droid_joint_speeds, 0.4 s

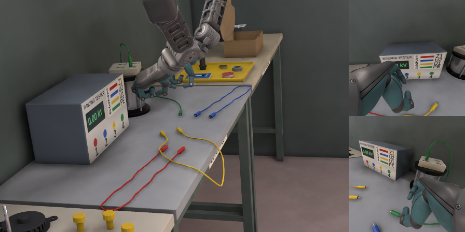R joints -1 63 -84 114 -61 -32 130, 150 -149 863, -7 41 -91, 97 25 4, 12, tips 17 28 106, 17 66 108, 6 44 74, -10 40 66. L joints -32 71 -63 130 -64 -54 147, 132 201 944, 15 -46 -88, -96 -29 -1, 11, tips 17 -28 106, 17 -66 108, 6 -43 75, -10 -40 66. Torso joints 574. Base. Camera -439 1764 1422, 29 -90 -31, -96 -28 -9

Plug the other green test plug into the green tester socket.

[-0.01, -0.17, 0.02, -0.38, -0.45, 0.16, 0.65, 0.88, 0.000, 0.000, 0.000, 0.000, 0.000, 0.000, 0.000, 0.000, 0.000, 0.000, 0.000, 0.000, 0.00, -0.01, 0.00, -0.01, 0.00, 0.00, 0.00, 0.88, 0.000, 0.000, 0.000, 0.000, 0.000, 0.000, 0.000, 0.000, 0.000, 0.000, 0.000, 0.000, 0.002, 0.000, 0.000, 0.000]
